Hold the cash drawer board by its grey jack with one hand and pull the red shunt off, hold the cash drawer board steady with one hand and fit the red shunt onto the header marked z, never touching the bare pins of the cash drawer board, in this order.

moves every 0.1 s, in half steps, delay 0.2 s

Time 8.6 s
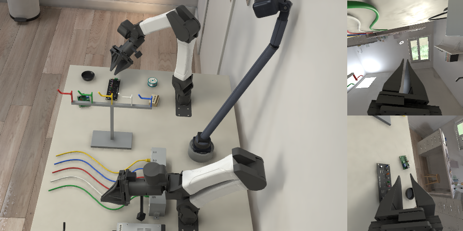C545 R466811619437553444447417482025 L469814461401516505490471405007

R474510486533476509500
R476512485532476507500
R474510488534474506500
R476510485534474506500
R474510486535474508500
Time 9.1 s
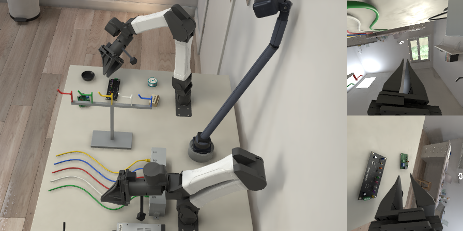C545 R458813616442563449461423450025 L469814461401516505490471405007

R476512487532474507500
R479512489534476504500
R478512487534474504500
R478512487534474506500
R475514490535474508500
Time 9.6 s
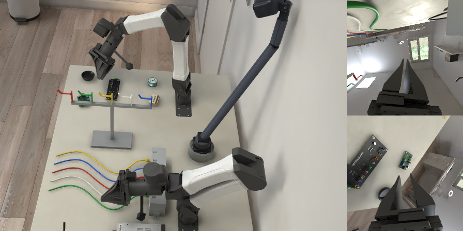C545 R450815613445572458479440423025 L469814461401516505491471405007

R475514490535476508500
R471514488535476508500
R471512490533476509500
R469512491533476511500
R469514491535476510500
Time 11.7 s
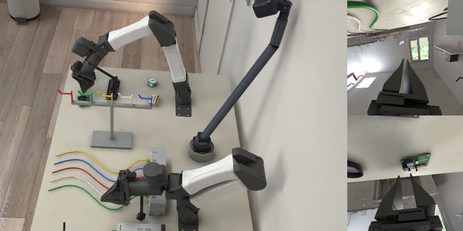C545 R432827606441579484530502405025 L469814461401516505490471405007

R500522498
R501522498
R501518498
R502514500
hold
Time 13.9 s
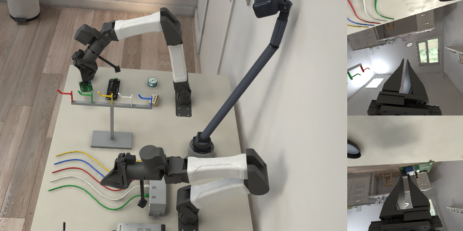C545 R435806603440577477536500407013 L470796467405526518474469408007

R533386459493490504500 L521430544493518489500
R536390450492490502500 L523432546495518489500
R538394444492492502500 L523434546495518487500
R541402437492492502500 L524434548495518487500
R543414428492492502500 L522434550495516489500
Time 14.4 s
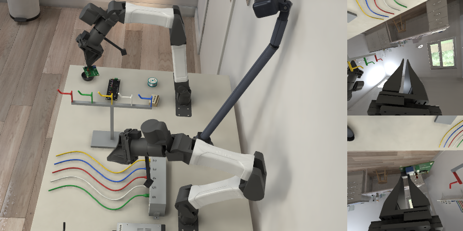C545 R442780594441575469542495410013 L474779479412535531458469415007

R545430420492492500500 L522436550495516489500
R547440411492492500500 L522436550493518489500
R549452404492490500500 L523436552493518489500
R550462400492490500500 L521438555495516487500
R550474398494492499500 L520442557495516487500
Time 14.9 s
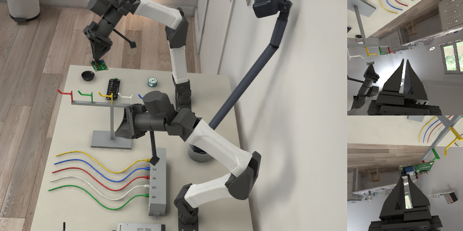C545 R452759576442571460548490413013 L480763491421545542442470424007

R548486392494492501500 L518444559495516487500
R548498390492492502500 L517448562495518489500
R548506392492492502500 L512452567495518489500
R545508403492492502500 L505464565495516489500
R540506419492492502500 L495480559495512489500
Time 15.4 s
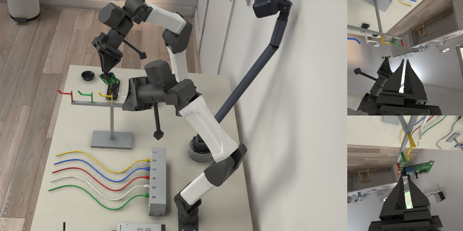C545 R464754550446568451555485418013 L484748505433554551429473435007

R533502439 L490496545496510491500
R526498455495496503500 L489506531496508493500
R517496469 L492506518
L496504511500504498500
R503498493498500500500
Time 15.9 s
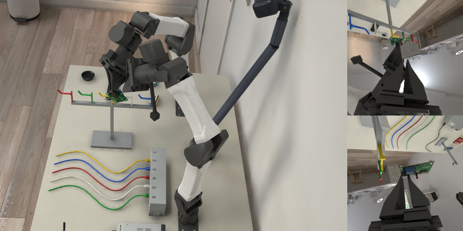C545 R473757532448566446559482421013 L483743518443561555421477443007

hold
hold
L494512510506502499500
L486522518514502497500
L480534527521504495500
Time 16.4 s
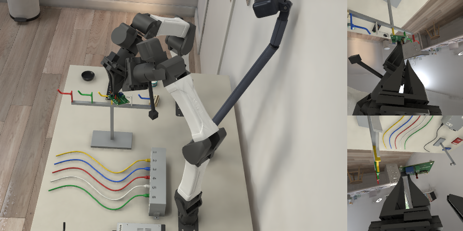C545 R474757530448566445559482422013 L482744519444561556420477445007

L479534532523504494500
L480534529523504494500
L482528527521504495500
L486522520518504496500
L489516515512502497500
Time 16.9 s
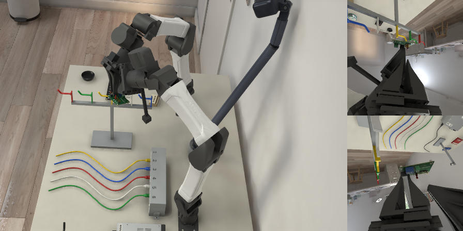C545 R474757530448566445559482422013 L478751526448554566418489444007

hold
hold
hold
L498500499
L497500497500502500500
L497500497
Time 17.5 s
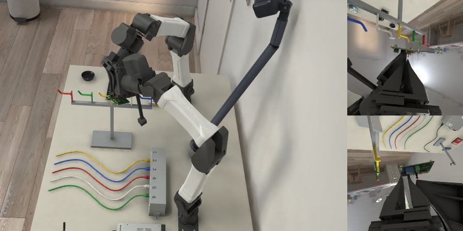C545 R474757530448566445559482422013 L476755529451549572416496445007

L497500497
L495500497
hold
hold
hold
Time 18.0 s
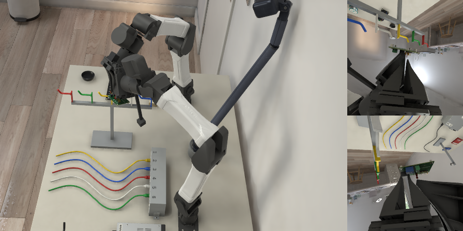C545 R474757530448566445559482422013 L475755528451549572416496446007

L498504500
L498508499
L498510499
L500508498
L500504498
hold
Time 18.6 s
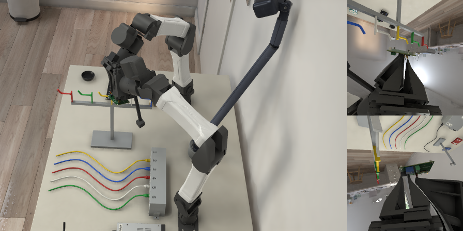C545 R474757530448566445559482422013 L475757528451550572416496446007

hold
L500498498500502500492
hold
hold
hold
L498496500500500502500
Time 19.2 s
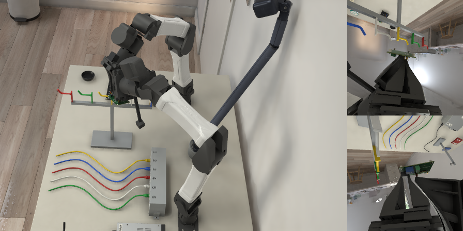C545 R474757530448566445559482422013 L475757528452550572416496447000

L497488503503500505500
L493476504506500509500
L491464506509500510500
R500498498 L490454509510500514500
L490446511512500516500
L491442512512502516500
L493448512
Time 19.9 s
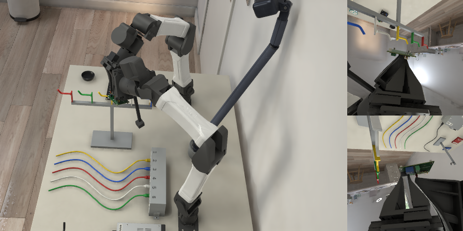C545 R474756530447565445559482422013 L475756528452549572416496446000

hold
hold
hold
L507500496496500499500
L515510486490500492500
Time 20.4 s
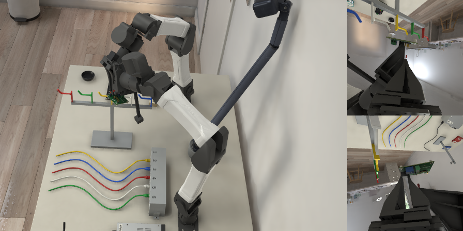C545 R474756530447565445559482422013 L474750529449544574416494446000

L518512481490500492500
L514510482
L509506488
L505504488
L503502493
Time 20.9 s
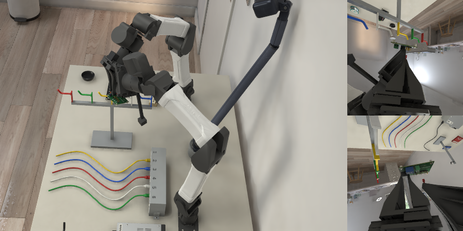C545 R474756530447565445559482422013 L477752526451550572416494447000

hold
hold
hold
L497502497
L497506495
L499506496
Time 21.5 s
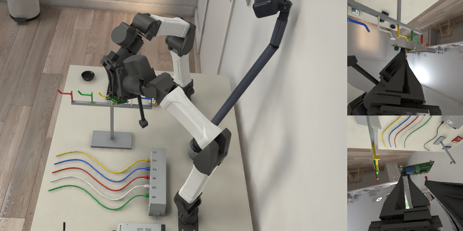C545 R474756530447565445559482422013 L477753525451550572416494447000

L500504498
L500502498
hold
hold
L500504500
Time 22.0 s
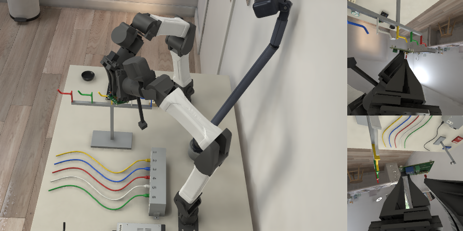C545 R474756530447565445559482422013 L477754524451550572416494447000

hold
L499504496
hold
hold
L501506498500500498500
L501510498497500497500
L501510496
L501512496
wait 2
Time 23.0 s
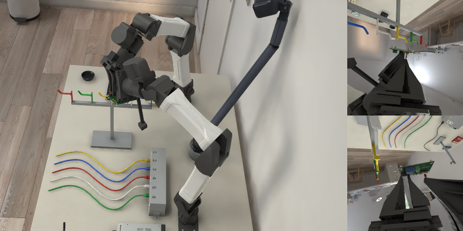C545 R474756530447565445559482422013 L477754524451550572416494447000

hold
R501500498 L503516495497498495500
R501496498498500500500 L506522492494498491500
R501482494493500504500 L507532488491498490500
R497470495489500507500 L511540487489498486500
R496462493488500509500 L513548487488498484500
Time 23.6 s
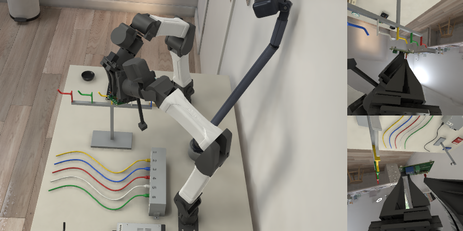C545 R474757530448566445559482422013 L477755524452550572416495447000

R494458491484500512500 L512554483486496483500
R496454491 L516558482485498481500
R494450491482502512500 L516560480485496479500
L517556484
hold
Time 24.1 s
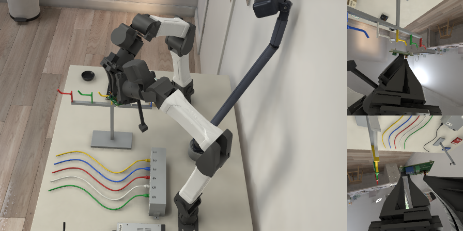C545 R474757530448565445559482422013 L477757523452551571416494446000

hold
R496460493486500510500 L511536487490498486500
R499472496489500507500 L506518492496500491500
R500482500495500503500 L503504497499500496500
R500492500497500503500 L500492500502500501500
R498494500498500500500 L498490500
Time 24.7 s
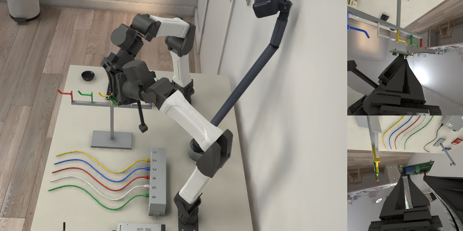C545 R474757530448566445559482422013 L478757523452551572415495447000

R498496500498500500500 L498492500502500501500
hold
hold
L498494500502498501513
hold
hold
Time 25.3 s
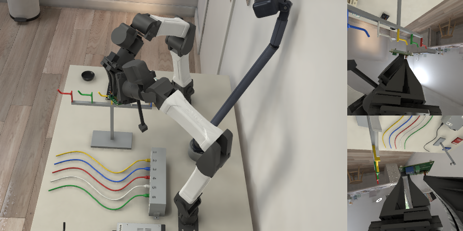C545 R474757530448565445559482422013 L477756524452550572415496447000

L500498498500500502500
hold
L500490498
L502484501
L510474500498500499500
R500498500 L520472499493500496500
R494498510500500500500 L541480490488498491500
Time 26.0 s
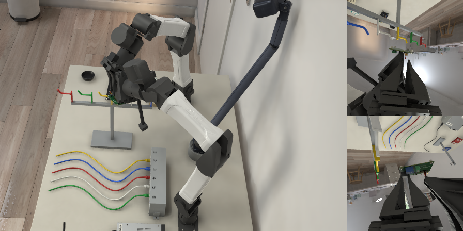C545 R474757530448565445559481422013 L478754524451549572416495446013

R487496524500502500500 L559494480481498488500
R478492544502504501500 L571508469476498485500
R472486562502504501500 L568514467476498485500
R463482585504506501500 L557518470480498486500
R457480603506508501500 L542514478488498491500
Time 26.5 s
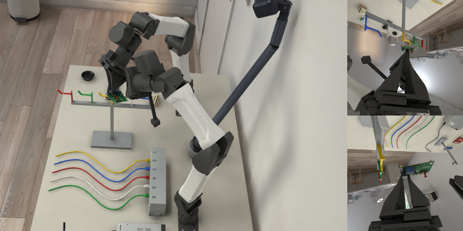C545 R471757534447566447558482421013 L488751520455561565416495447013

R454484612506508501500 L524506488493498496500
R454494612506508499500 L511500495
R454510610506508499500
R454524608508510498500
R453538604508510498500
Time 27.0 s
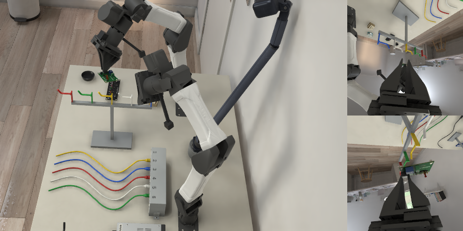C545 R461754559444569454553487416013 L497754516459571558416495446013

R454548599508508498500
R456560593506508501500
R458572584507510503500
R462584573507510503500
R463592562506508501500
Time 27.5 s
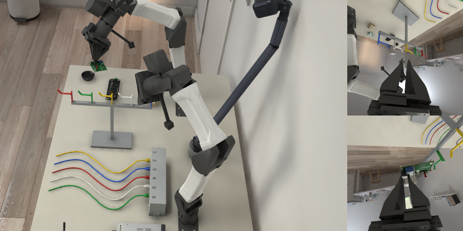C545 R448765584443573463546491412013 L497754516459571558416495446013

R463600554506508501500
R465604545506508501500
R468610538508510500500
R471612534508510500500
R473618527508510498500
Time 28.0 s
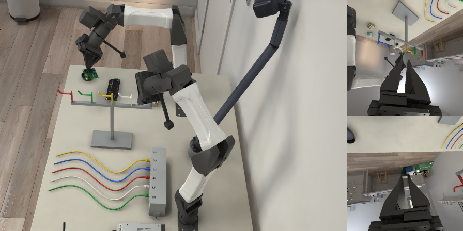C545 R439789598440575472540497408013 L497754516459571558416495446013

R476622522508508498500
R481616515506506499500
R486604511504506499500
R490580509
R493560506
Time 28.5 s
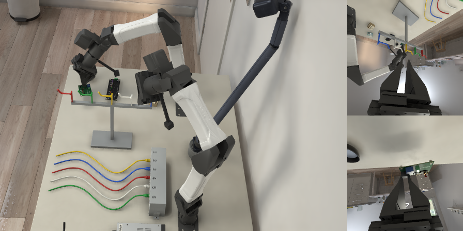C545 R433817604439577481533503406013 L497754516459570558416495446013

R497542503
R499532502
R501524504
R501518504
R500512502
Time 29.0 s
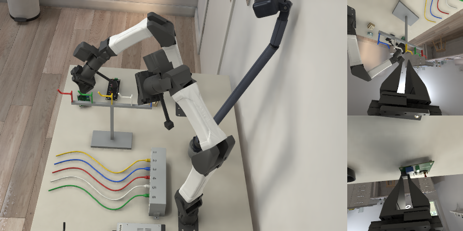C545 R431831605438577482532503405013 L497754516459570558416495446013

hold
R503510503501502498500
hold
hold
R503510505501502498510
hold
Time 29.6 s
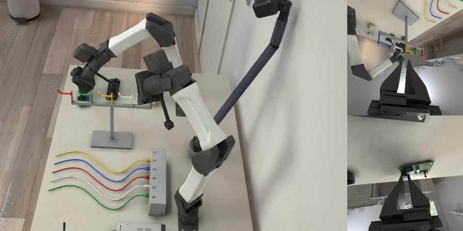C545 R431832605438576483531504405013 L497754516459570558416495446013

hold
R504510501499500496500
R504508501
R504500499
R504486501
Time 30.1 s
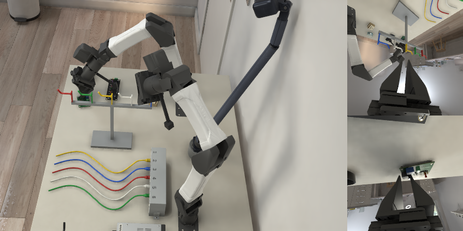C545 R431832605438577483531504405023 L497754516459570558416495446013

R505470503500500500500
R509454502
R518434508
R532420513499500504500
R541424517
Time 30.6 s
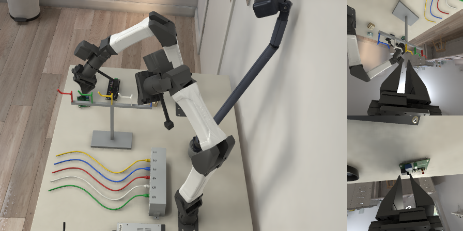C545 R433827606440578483531503405023 L497754516459570558416495446013

R545438518
R541458515
R535472510500498500500
R522486507
hold
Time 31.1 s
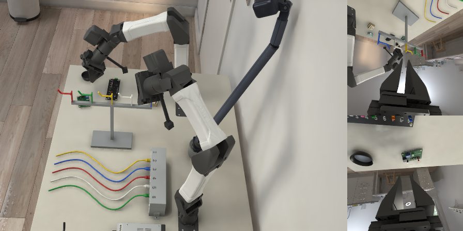C545 R442811609438576483531504405023 L497754516459570558416495446013

hold
hold
hold
hold
hold
